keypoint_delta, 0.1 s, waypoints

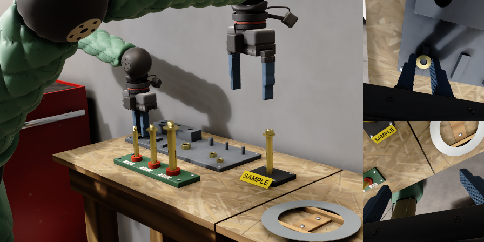R 129 256 1199, 0 100 0, 44 0 -90, 110. L -141 486 1730, 0 100 0, 65 0 -76, 23. Camera 506, -1 26 97, 100 5 0

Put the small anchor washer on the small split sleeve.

R500500500499500500499500500 L500485498485501517515501482
